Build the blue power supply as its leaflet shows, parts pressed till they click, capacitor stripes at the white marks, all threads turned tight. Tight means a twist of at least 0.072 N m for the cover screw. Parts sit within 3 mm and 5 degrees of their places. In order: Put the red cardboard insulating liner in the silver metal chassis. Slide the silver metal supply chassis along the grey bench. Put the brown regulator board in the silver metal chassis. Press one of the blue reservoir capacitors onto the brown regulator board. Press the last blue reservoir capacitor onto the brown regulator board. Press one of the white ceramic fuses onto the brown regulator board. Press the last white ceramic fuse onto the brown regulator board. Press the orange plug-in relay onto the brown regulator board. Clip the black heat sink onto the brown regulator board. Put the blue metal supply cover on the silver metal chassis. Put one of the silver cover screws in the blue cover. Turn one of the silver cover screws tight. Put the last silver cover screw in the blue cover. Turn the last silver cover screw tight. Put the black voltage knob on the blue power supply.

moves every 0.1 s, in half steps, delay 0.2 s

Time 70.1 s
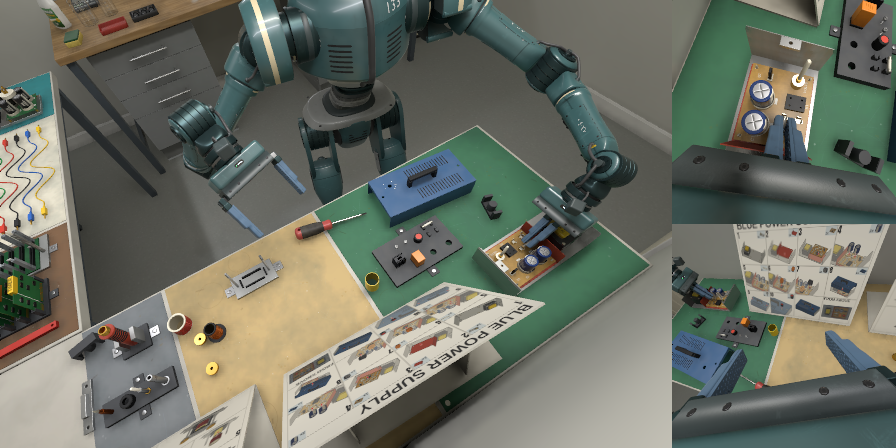C559 R464623332561564453439500421110e401647394 L596678336452583473450500587005e619627426

L500506498
L500506500
L498506500
hold
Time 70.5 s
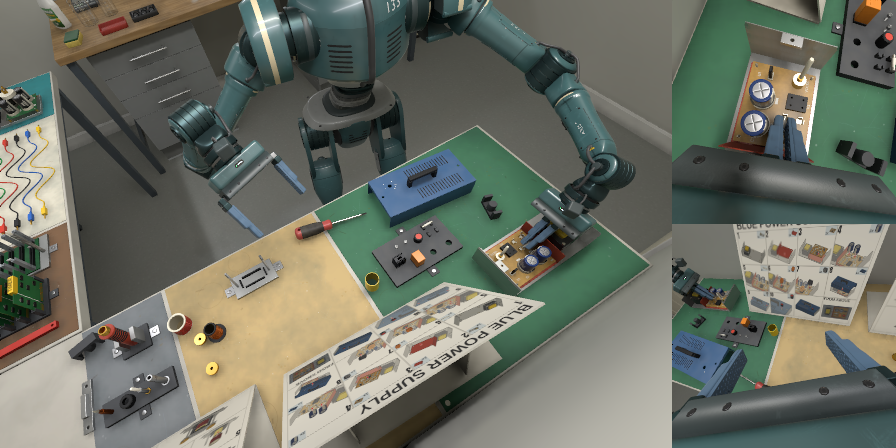C559 R464623332561564453439500421110e401647394 L595679336453584473450500587005e618627426

L500504500
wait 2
L500506500500500500500
L500510500
L500514500
L498518500
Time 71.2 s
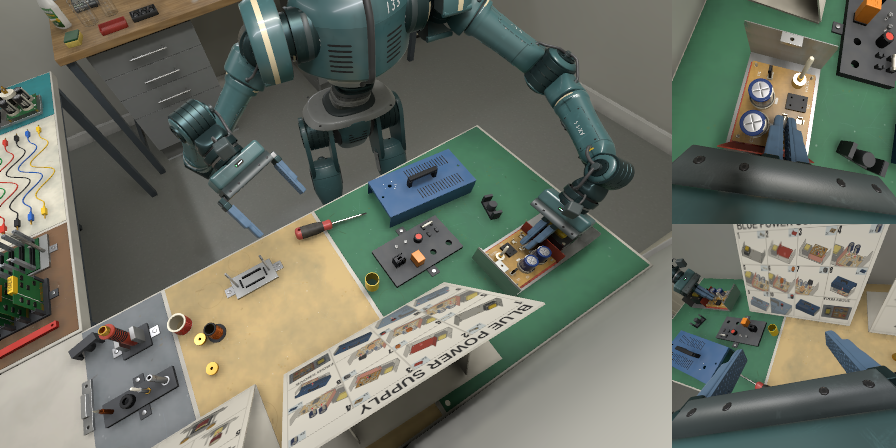C559 R463623333561564453439500421110e401647394 L595680336452584473450500587005e618627426

L498522498
L498526498
L498530498
L496532498
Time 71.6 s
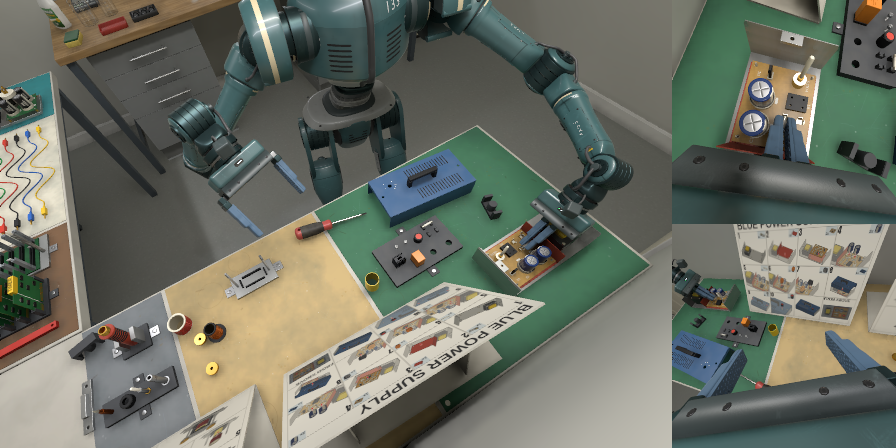C559 R463623333561564453439500421110e401647394 L595680336452583472450500587005e618628426

L496534498
L496538498
L494542496
L502504498502500500500
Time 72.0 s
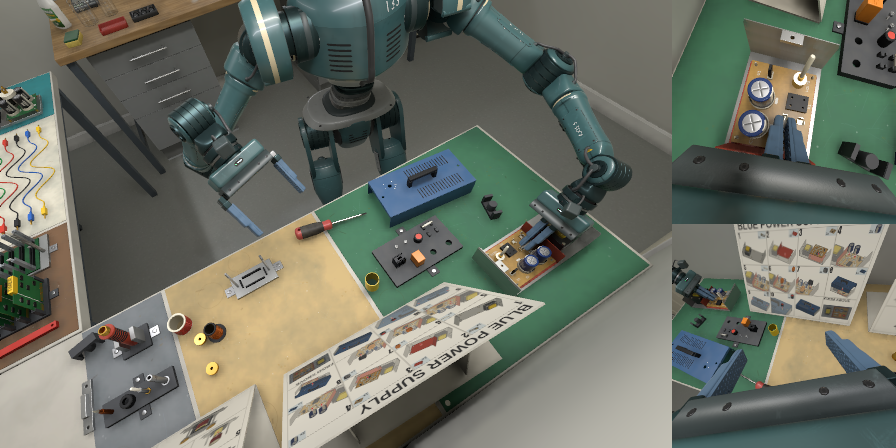C559 R463623333561564453439500421110e401647394 L595681336452583472450500587005e617628426

hold
hold
hold
hold
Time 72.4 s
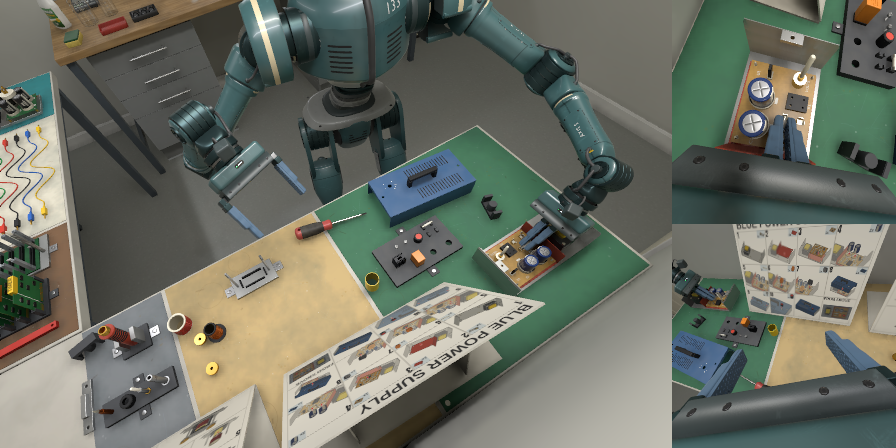C559 R464624332561564453439500421110e401647394 L595681336451583473450499587005e618628426

hold
L500502498500500500500
hold
hold
hold
L500500500
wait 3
L500500500500500500510
L500500500500500500507
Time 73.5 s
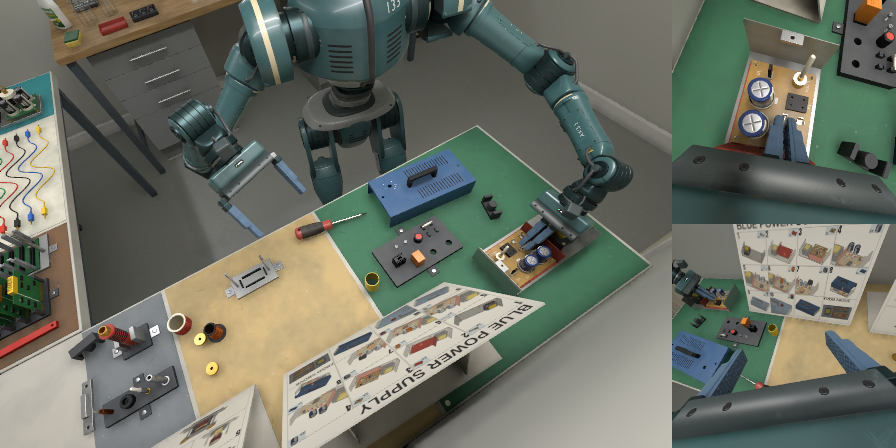C559 R464623332561564453439500421110e401647394 L595681336452583473450499587005e618628426

hold
hold
L500498500
L502490500500500498500
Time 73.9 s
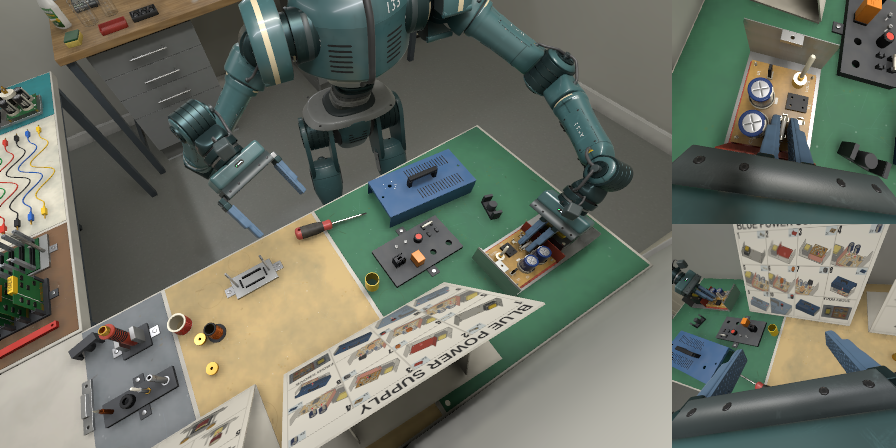C559 R464623332561564453439500421110e401647394 L595681336452583473450499587012e618628426

L502482500
L500486502
hold
L500500500
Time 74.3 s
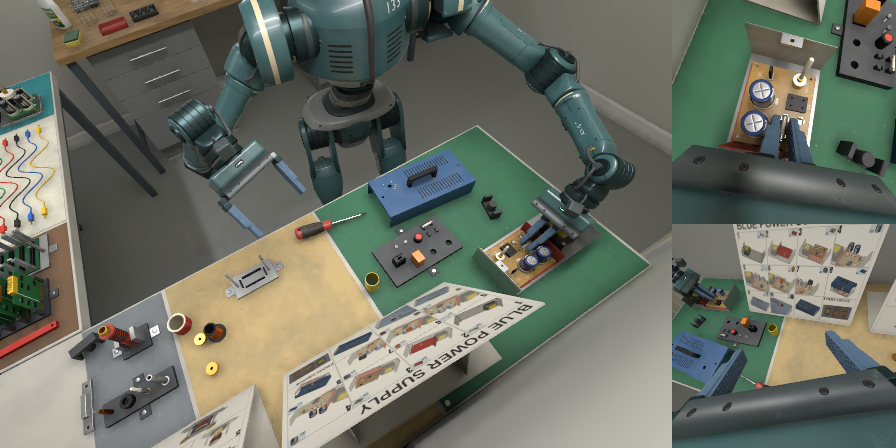C559 R464623332561564453439500421110e401647394 L595679336452584473450500587012e618627426

hold
L494498502500500500503
L468488512
L438480522
L416484530
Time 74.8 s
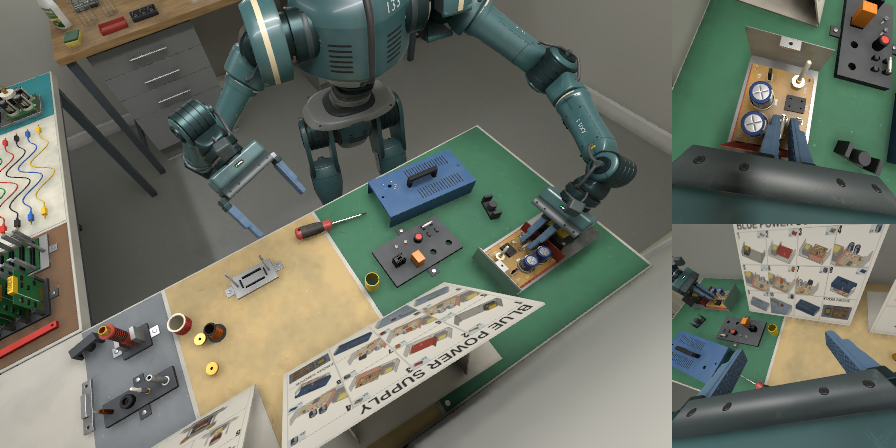C559 R464623332561564453439500421110e401647394 L595678336452584473450500587014e619627426

L404494532500502500500
L400500534
L400500534
L402500534
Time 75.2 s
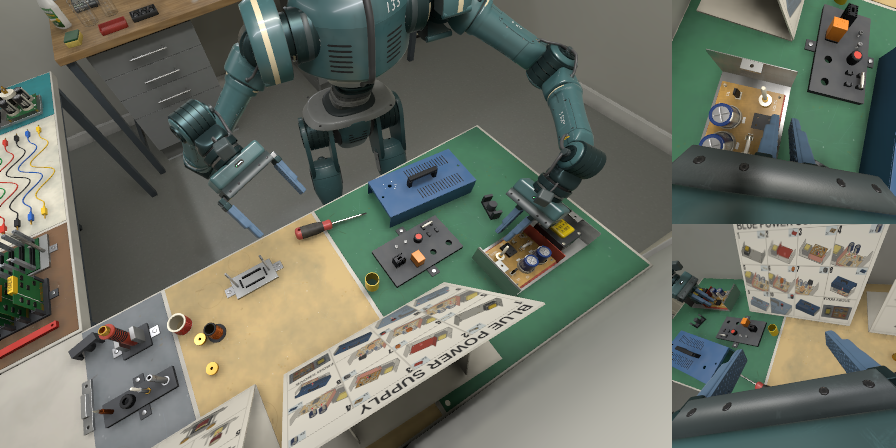C559 R464623332561564453439500421110e401647394 L579675342452584473450500587015e620628430

L400500534
L400502534500502500500
L404502532
L420508528
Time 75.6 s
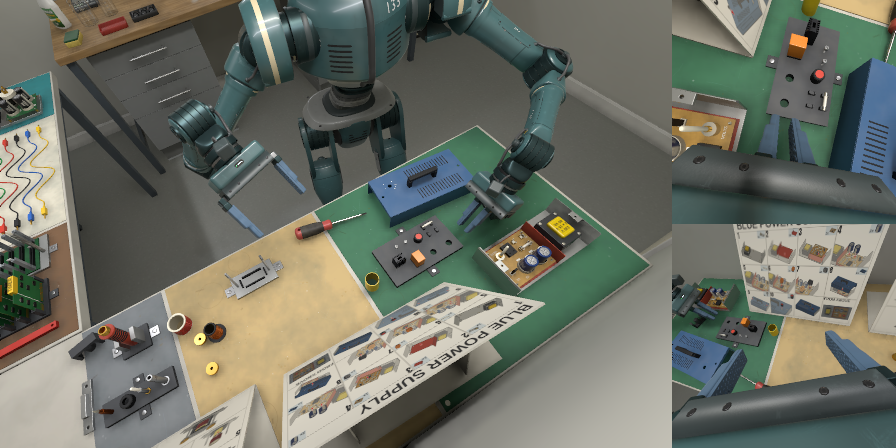C559 R464623332561564453439500421110e401647394 L558675349452584473451500587015e619630431

L442514520
L470512512
L490504504
hold
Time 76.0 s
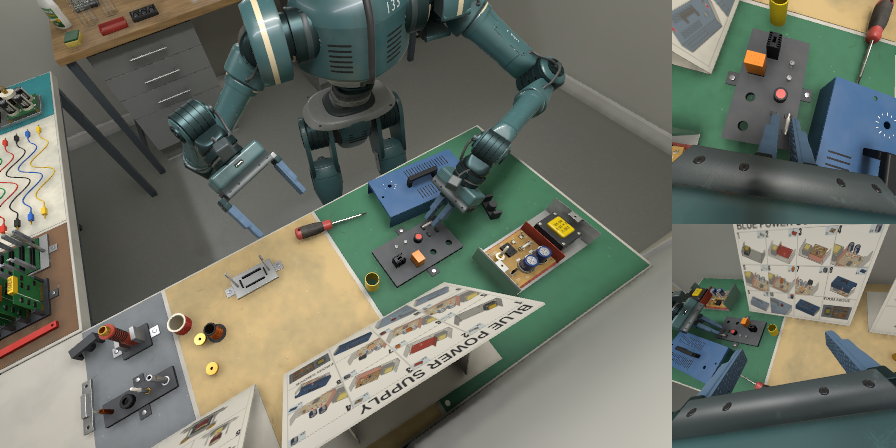C559 R463623332561564453439500421110e401647394 L543676354452584473451500587015e615634428

hold
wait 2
L500506498498500502500
L500512498498502504500
L500520500
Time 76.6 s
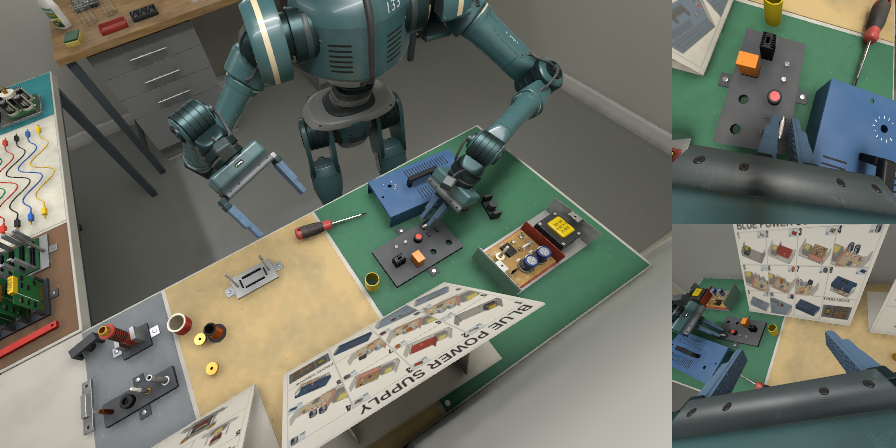C559 R464623332561564453439500421110e401647394 L540676355452584473452500587015e615634428

L500522500
hold
L500506500
hold
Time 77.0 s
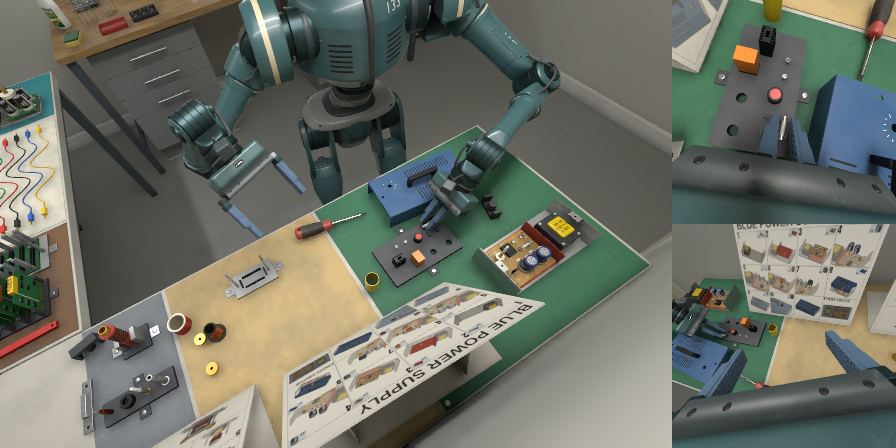C559 R464623332561564453439500421110e401647394 L540680355450582473452500588015e615636429

hold
L500500500500500500485
hold
hold
hold
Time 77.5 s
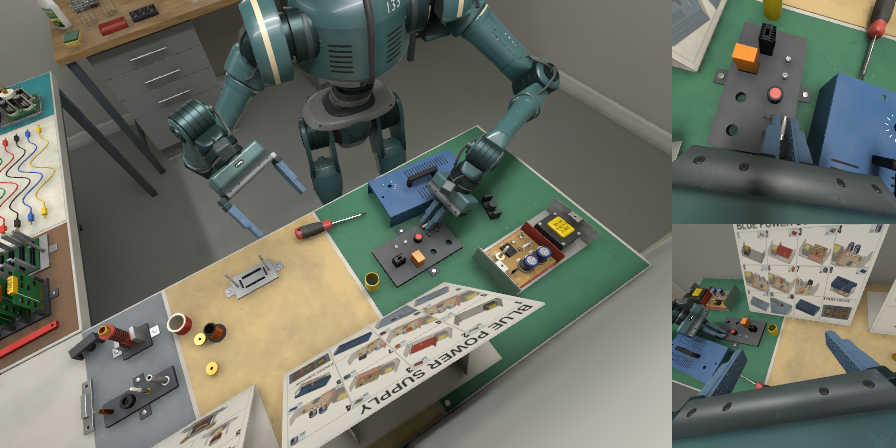C559 R464623332561564453439500421110e401647394 L540681355450582473452500588006e615636429

L500494498
L502462498
L508430498
L536436492
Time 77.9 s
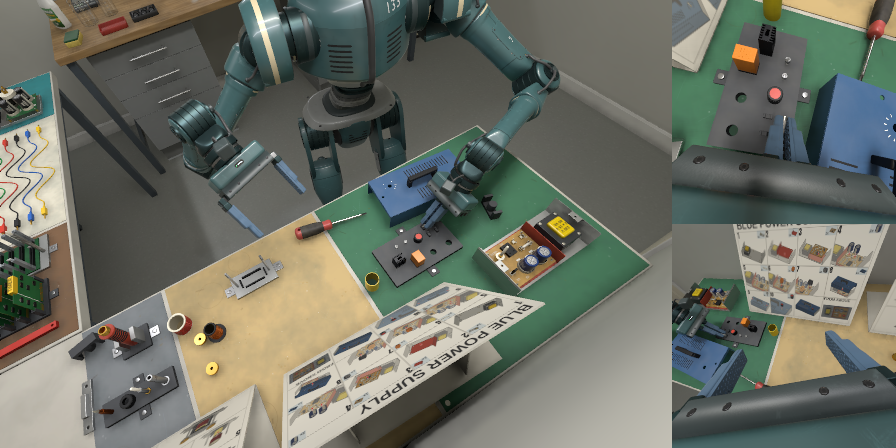C559 R464623332561564453439500421110e401647394 L540680355450582473452500588005e615636429

L568466484
L596494476500498500500
L608510472
L614516470500498500500
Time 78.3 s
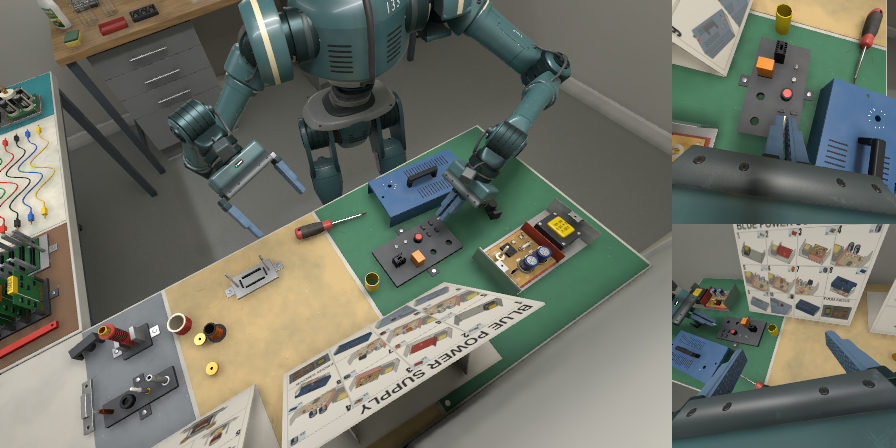C559 R463623332561564453439500421110e401647394 L547669353450583473452500588005e618631429

L614518470
L614518470500498498500
L612518470
L596522474500498498500
